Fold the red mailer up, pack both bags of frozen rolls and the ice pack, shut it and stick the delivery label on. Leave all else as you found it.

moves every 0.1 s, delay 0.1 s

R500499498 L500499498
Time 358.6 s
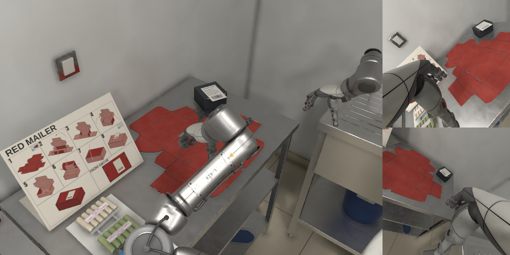C540 R620693504500600500441500581104t509490633i525612635m507613635r489613631e714679479 L511685444500600500559500419104t509510633i525388635m507387635r489387631e481673356

R500498499 L500498498
R500495499e498497501 L500495499e500497501
R500490498e498492501 L500491499e500492501
R500485498e498488501 L500486498e500488501
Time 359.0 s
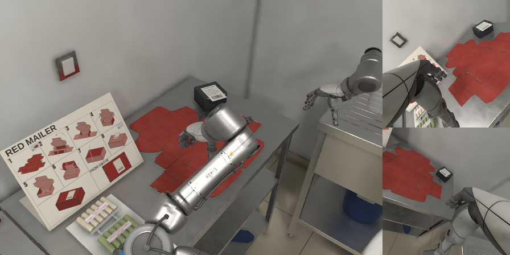C540 R620692504500600500441500581104t509490633i525612635m507613635r489613631e713678479 L511683444500600500559500419104t509510633i525388635m507387635r489387631e481672356

R500482498e498485501 L500482498e500485501
R500478499e497483502 L500478498e501482502
R500477499e496482502 L500477499e501481502
R500481498e497484502 L500481499e500484502
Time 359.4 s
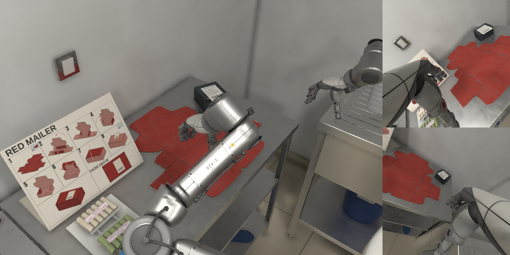C540 R620684504500600500441500581104t509490633i525612635m507613635r489613631e713671479 L511675444500600500559500419104t509510633i525388635m507387635r489387631e481665356

R500480498e498482502 L500480498e500482501
R500477499e498479501 L500477498e500479501
R500476498e498480501 L500477498e500479501
R500478498e498481501 L500479498e500481501
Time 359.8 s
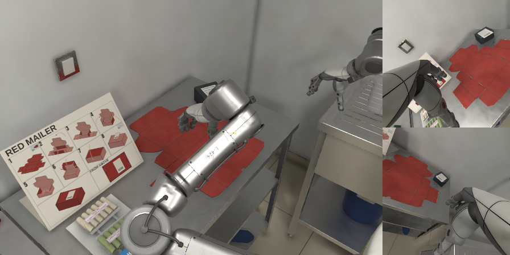C540 R620675504500600500441500581104t509490633i525612635m507613635r489613631e713662479 L511666444500600500559500419104t509510633i525388635m507387635r489387631e481656356

R500480499e498482501 L500480499e500482501
R500481499e498483501 L500481499e500483501
R500482498e498484501 L500482498e500484501
R500482498e498484502 L500482498e500484501
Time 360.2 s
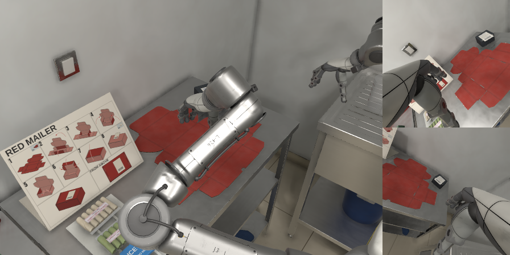C540 R620666504500600500441500581104t509490633i525612635m507613635r489613631e713654479 L511658444500600500559500419104t509510633i525388635m507387635r489387631e481647356

R500479498e498482502 L500479498e500481501
R500477498e498479501 L500477498e500479501
R500477498e498480501 L500478498e500480501
R500479499e498481501 L500480499e500481501
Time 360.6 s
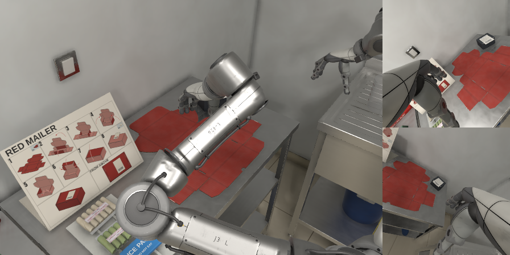C540 R620658504500600500441500581104t509490633i525612635m507613635r489613631e713645479 L511649444500600500559500419104t509510633i525388635m507387635r489387631e481639356

R500480499e498482501 L500480499e500482501
R500480498e497483502 L500480498e500483501
R500479498e497482502 L500479498e500481501
R500478498e498480501 L500478498e500480501
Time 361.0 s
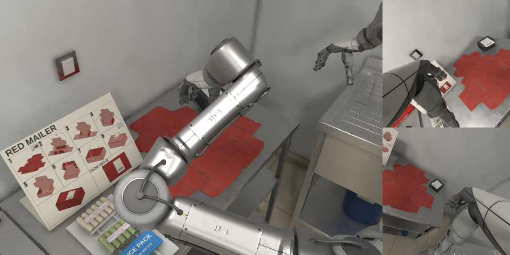C540 R620650504500600500441500581104t509490633i525612635m507613635r489613631e713637479 L511642444500600500559500419104t509510633i525388635m507387635r489387631e481630356

R500479498e498481501 L500479498e500481501
R500479498e497482502 L500480498e500482501
R500478499e497480502 L500479499e500480501
R500477499e498479501 L500478499e500479501
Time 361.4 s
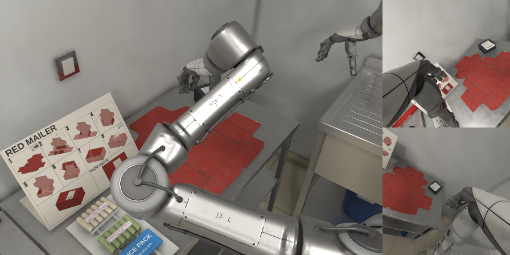C540 R620640504500600500441500581104t509490633i525612635m507613635r489613631e713628479 L511632444500600500559500419104t509510633i525388635m507387635r489387631e481621356

R500478498e498480501 L500478498e500480501
R500478498e498481501 L500478498e500481501
R500480498e497483502 L500480498e500483502
R500480498e498482502 L500480498e500482501
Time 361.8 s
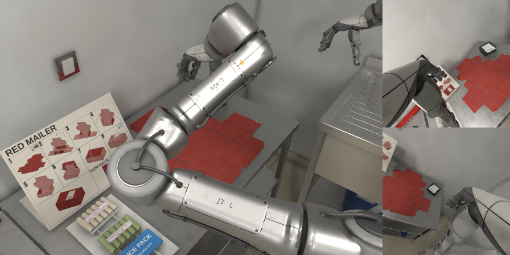C540 R620631504500600500441500581104t509490633i525612635m507613635r489613631e713619479 L511622444500600500559500419104t509510633i525388635m507387635r489387631e481612356

R500481498e499481501 L500481498e500481501
R500484498e499482501 L500484498e500483500
R500488498e499488501 L500488498e500489501
R500492498 L500493498e500494501
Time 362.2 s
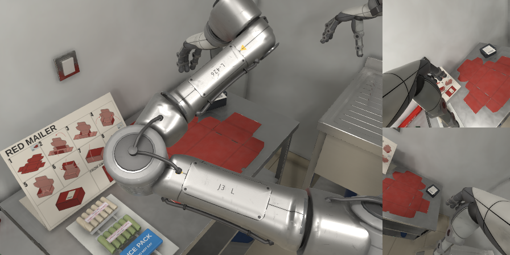C540 R620624504500600500441500581104t509490633i525612635m507613635r489613631e714610479 L511615444500600500559500419104t509510633i525388635m507387635r489387631e481604356

R500496499
hold
hold
hold
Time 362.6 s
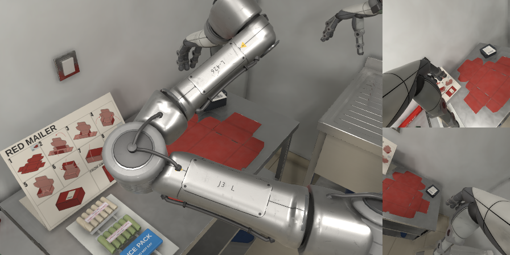C540 R620623504500600500441500581104t509490633i525612635m507613635r489613631e714608479 L511615444500600500559500419104t509510633i525388635m507387635r489387631e481602356

hold
B502496502
B508488508
B515478516
B522468522
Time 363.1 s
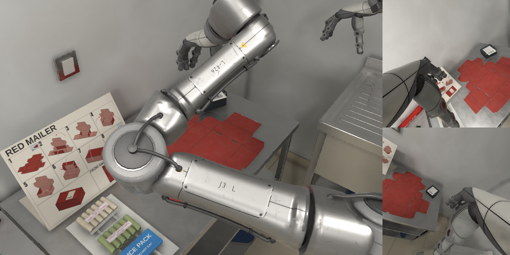C540 R619622505500600500440500580104t509490633i525612635m507613635r489613631e713608482 L510614444500600500560500420104t509510633i525388635m507387635r489387631e482602357

B527460527
B532453532
B535449535
B536447536
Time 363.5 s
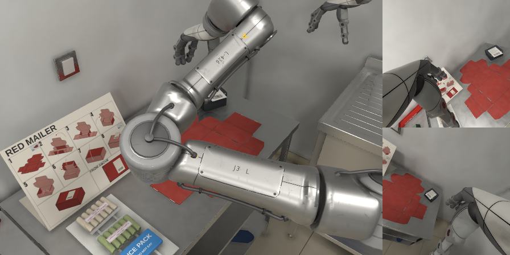C540 R612623524500600500434500575104t509490633i525612635m507613635r489613631e708609507 L509615454500600500566500425104t509510633i525388635m507387635r489387631e488602364

B536448536
B535450535
B532455532
B527461528
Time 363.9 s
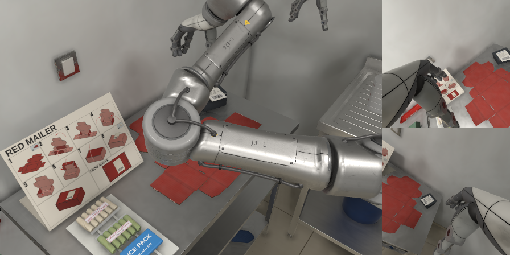C540 R602623547500600500427500568104t509490633i525612635m507613635r489613631e699608540 L507614467500600500573500432104t509510633i525388635m507387635r489387631e495602374

B521469522
B514478515
B507489507
hold
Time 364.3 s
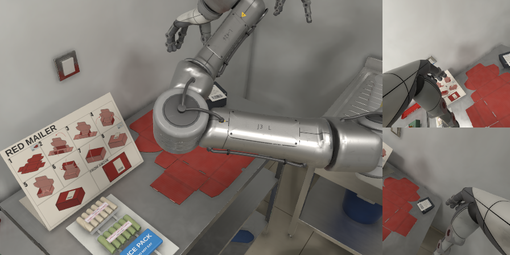C540 R593623561500600499422501563104t509490633i525612635m507613635r489613631e690608560 L504615474500600499578500437104t509510633i525388635m507387635r489387631e498602379

hold
hold
hold
hold
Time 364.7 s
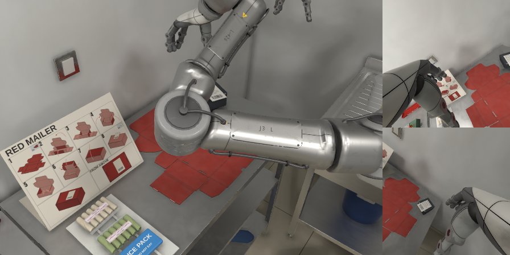C540 R593622559500600500422500562104t509490633i525612635m507613635r489613631e690608561 L504614472500600500578500438104t509510633i525388635m507387635r489387631e499602380

hold
hold
hold
hold
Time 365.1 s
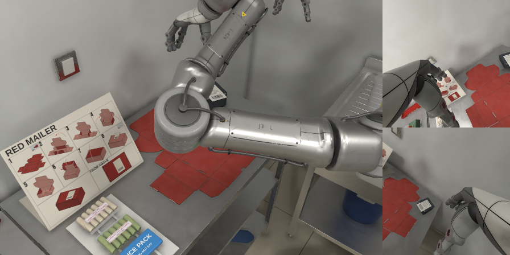C540 R593623561500600500422500562104t509490633i525612635m507613635r489613631e690608561 L504615474500600500578500438104t509510633i525388635m507387635r489387631e499602381

hold
hold
R498500497498501502500
R495500494495502504500e496503501
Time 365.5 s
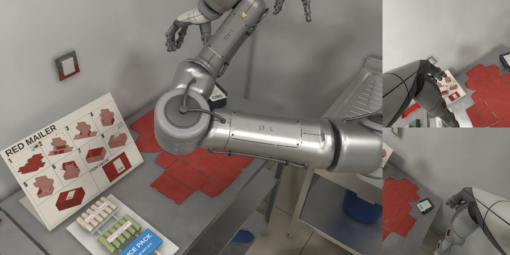C540 R593623560500600500422500562104t509490633i525612635m507613635r489613631e690608561 L504614474500600500578500438104t509510633i525388635m507387635r489387631e499602380

R492500489492503506500e498500500
R488499485489505508500e499502501
R485498482486506511500e497505501
R482497479482508513500e500502500
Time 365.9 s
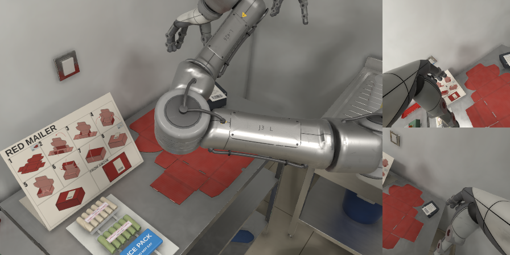C540 R589623556491599489425501566104t509490633i525612635m507613635r489613631e690609561 L504615474500600500578500438104t509510633i525388635m507387635r489387631e499602380

R480496476477510514500e500503500
R479491475472512515500e500503500
R478487474467514515500e499503500
R478484475463516515500e501504500
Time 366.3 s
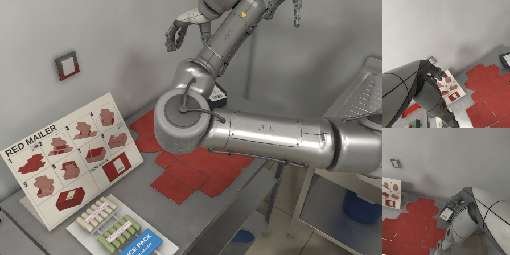C540 R579621546469586461434510575104t509490633i525612635m507613635r489613631e691609561 L504614474500600500578500438104t509510633i525388635m507387635r489387631e499602380

R477479477458517515500e501505500
R478475482454519515500e503507500
R480471489449521513500e503508500
R481469497445521511500e502506500
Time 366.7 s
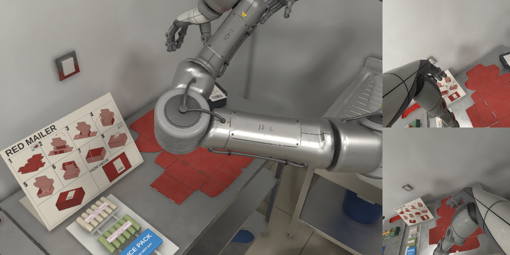C540 R568611535440543432448544573104t509490633i525612635m507613635r489613631e692610561 L504614474500600500578500438104t509510633i525388635m507387635r489387631e499602380

R482472505440521509500e499509500
R478493506431520504500e493520503
R472522505422517497500e484534504
R469545508417515492500e479545503
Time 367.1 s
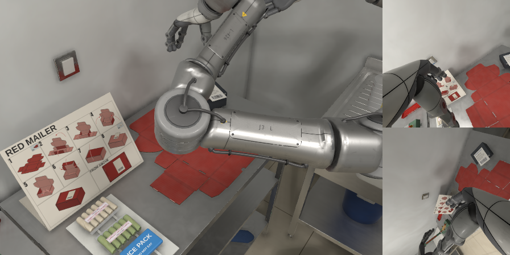C540 R558599537419476447458587525104t509490633i525612635m507613635r489613631e692614561 L504614474500600500578500438104t509510633i525388635m507387635r489387631e499602380

R466557511412517490500
R464568513407520489500
R465575513410523488500
R467569513421525489500
